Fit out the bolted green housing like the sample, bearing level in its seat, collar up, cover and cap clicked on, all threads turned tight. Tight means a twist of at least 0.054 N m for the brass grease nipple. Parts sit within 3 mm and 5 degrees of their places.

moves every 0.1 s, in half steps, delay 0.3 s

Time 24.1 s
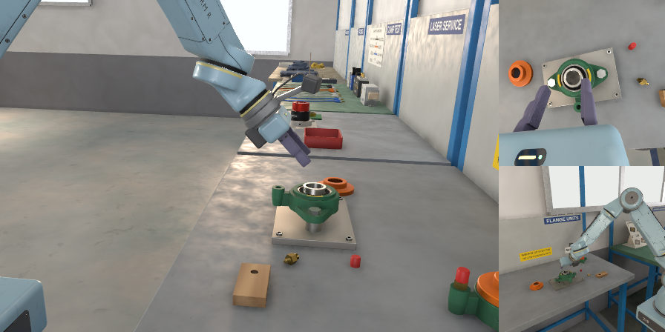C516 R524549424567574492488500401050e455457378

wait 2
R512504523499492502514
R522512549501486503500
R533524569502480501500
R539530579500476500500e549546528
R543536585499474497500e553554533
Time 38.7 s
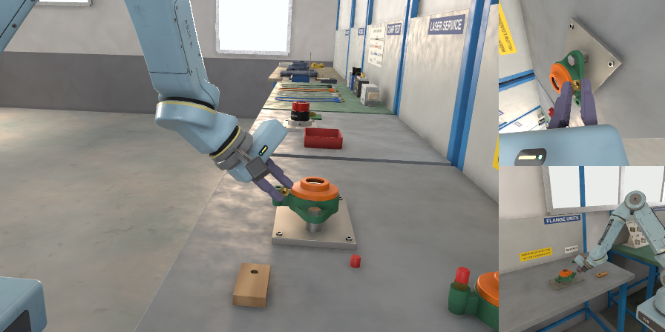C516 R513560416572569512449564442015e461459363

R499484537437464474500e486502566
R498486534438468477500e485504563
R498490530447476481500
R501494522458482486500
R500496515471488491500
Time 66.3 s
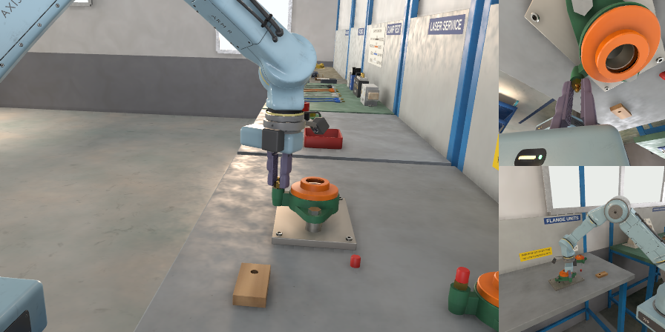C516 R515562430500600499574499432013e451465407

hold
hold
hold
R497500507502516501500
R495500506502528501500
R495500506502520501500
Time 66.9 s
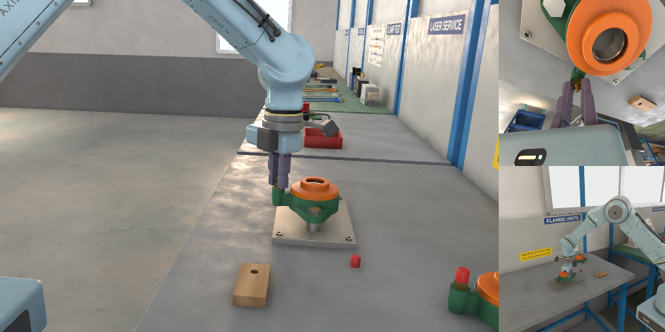C516 R514562430500600499559499419013e451465407

hold
hold
R500500500500500500510
R505498494500492500509
R509496495502452501500
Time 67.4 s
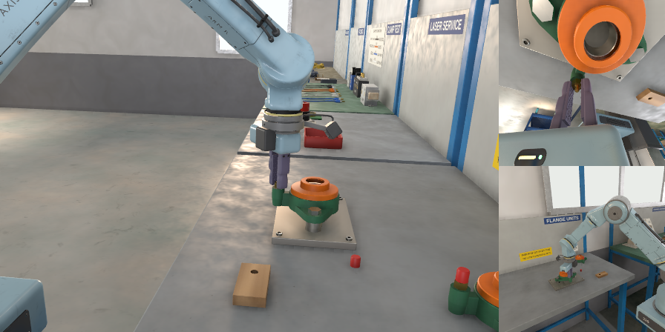C516 R514562430500600499547499412013e450465409

R511494500502408501500
R507492508500390500500e520496465
R504494511500386500500e520498465
R502496510500386500500e520500470
R501498512500388500500e519500473
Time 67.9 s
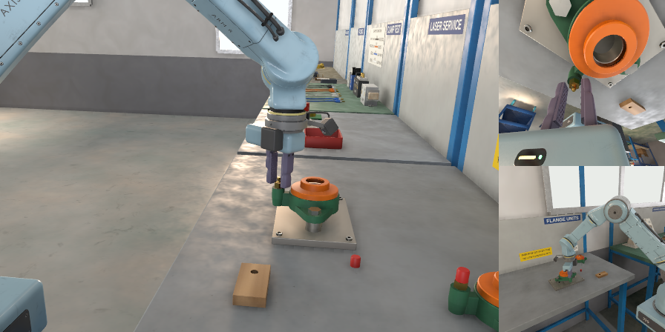C516 R516561429500600500582500443022e453464403

R498500510500388500500e519502473
R496502509498386499500e519502473
R494500508498384499500
R492500508500386500500
R491502505500386500500
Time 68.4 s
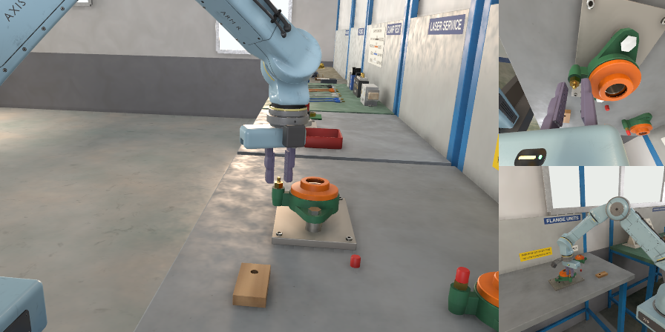C516 R516561432500600500589500546022e458465395

R489500504500386500500
R488500501498388499500e516502470
R490500498498388499500
R491500496500386500500
R491500496500386500500
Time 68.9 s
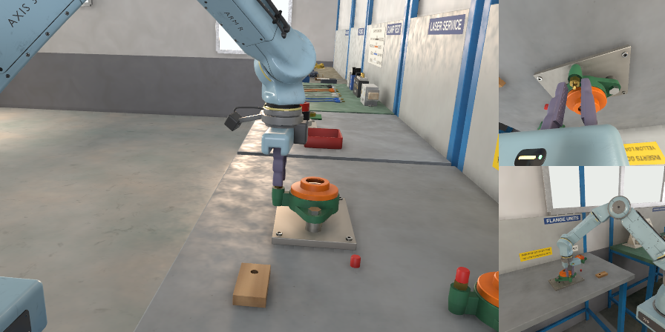C516 R513560434500600500500500600022e462465388

R492500492498388499500
R495500491498392499500e516508468
R496500489500394500500e518510464
R499500488499392502500e517510466
R500502489500392500500e518512471
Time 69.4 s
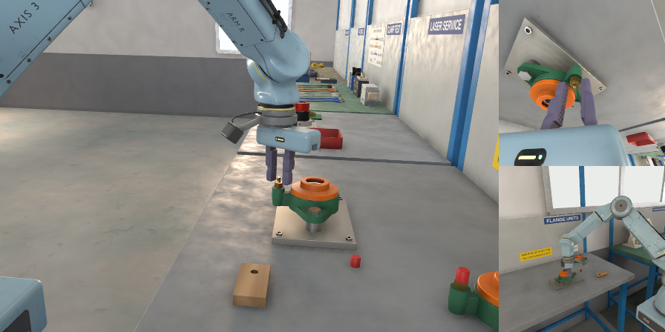C516 R511561433500600500412500547022e466466380

R504506491500392500500e519514471
R506508492500392500500e523518473
R507508494498396499500e522520475
R506506496498420499500
R503502499500460500500
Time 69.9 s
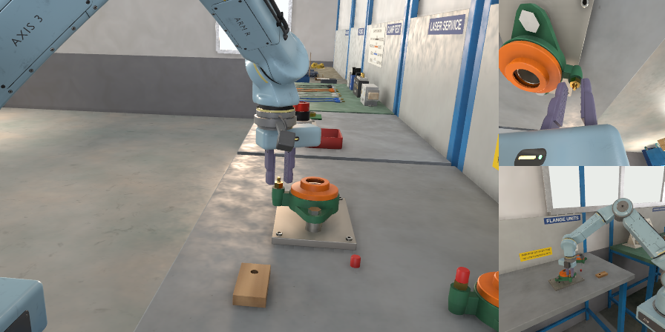C516 R511561430500600500415500448022e471470371

R500500500
hold
hold
R501500503500498500500
R501500503500494500488
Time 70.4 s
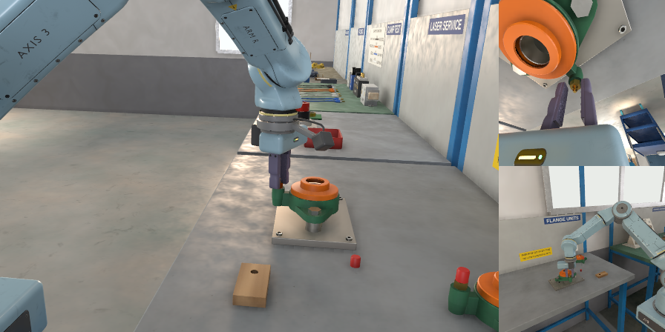C516 R512562429500600500448500415022e474472369

R501500503500494500500
hold
hold
R498500499499508502500
R497500501499544502496
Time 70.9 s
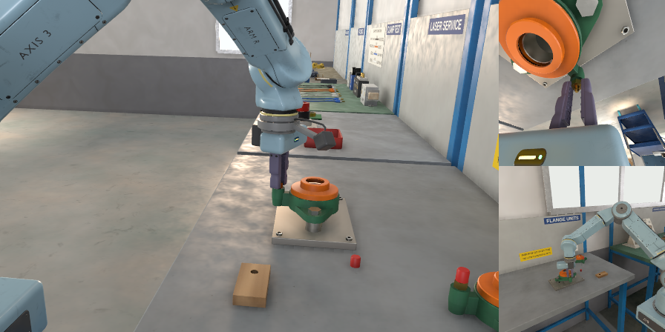C516 R512562430500600500451500413013e474472369

R497500503500584500504
R496500505500602500500
R498500505500602500500
R498500505501606498500e486488522
R499500506501608498500
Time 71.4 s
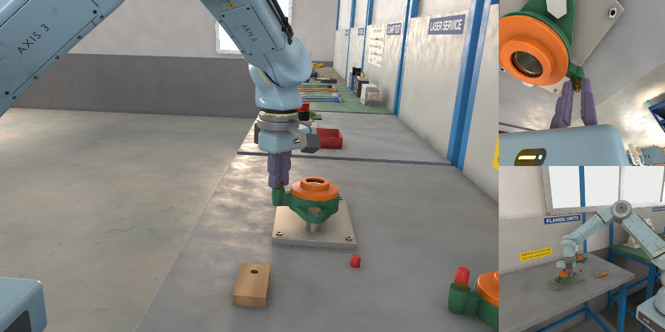C516 R512562431500600500414499449013e471470373

R500500504500608500500
R502500505500610500500
R502500505502610501500
R505500504502612501500
R505500502500612500500e486496527
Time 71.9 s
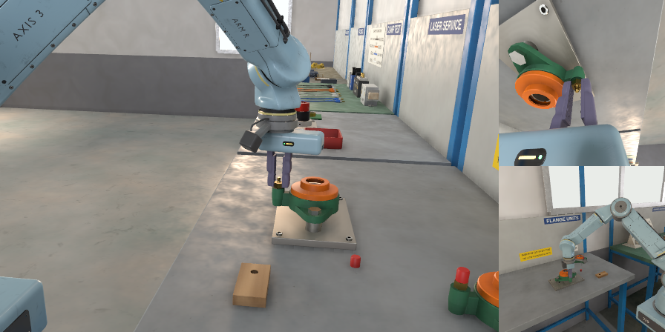C516 R512562432500600500412500547013e467467381

R505500502500608500500
R506500501500602500500
R507500499500598500504
R506500496500590500500
R504500495500582500500
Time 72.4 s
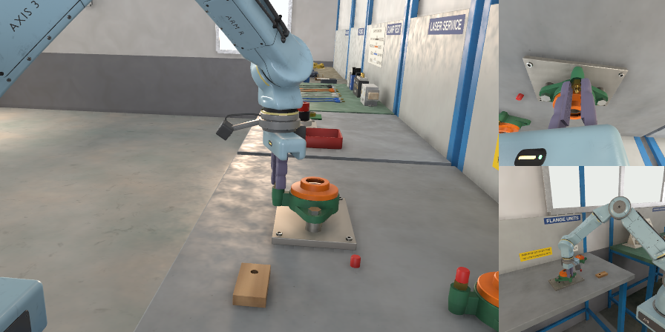C516 R513562433500600500495500600015e462465388

R504500495500574500500e492498512
R504500495500570500500
R504500495500568500504
R502500496500566500500
R500500496500564500500
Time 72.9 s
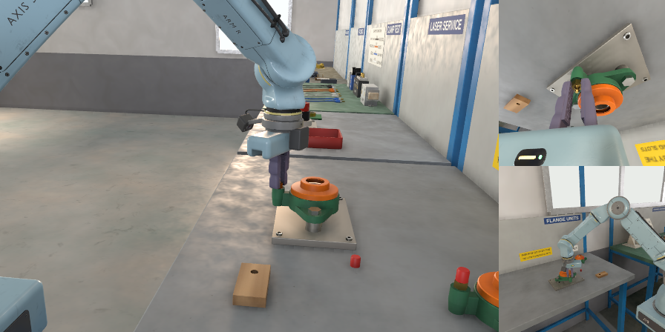C516 R515562433500600500566500575014e460465394

R500500496502562501500
R500500496501560503500
R500500496499556502500
R499500497500554500500
R499500497500548500500e495498506
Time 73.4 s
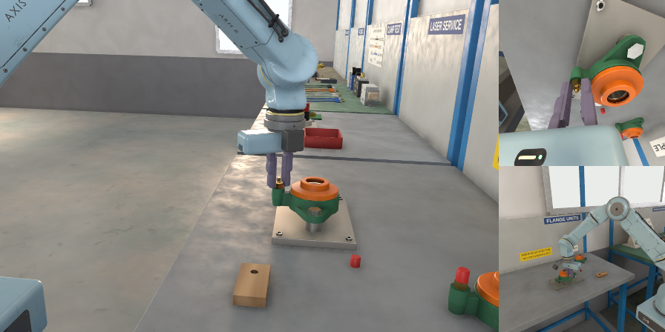C516 R515562431500600500597500524015e457465398

R499500497500546500500
R499500497500546500500
R499500497500546500500
R499500497500546500500
R497500497500546500500
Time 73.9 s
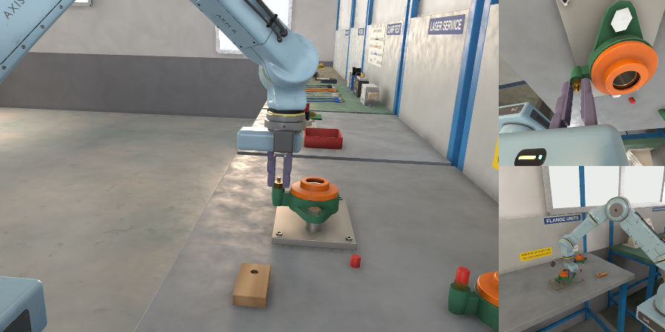C516 R515562431500600500598500478014e455464401

R498500499500546500500
R498502499500546500500
R498502499500546500500
R496502498500546500500
R496502498500546500500e492500508
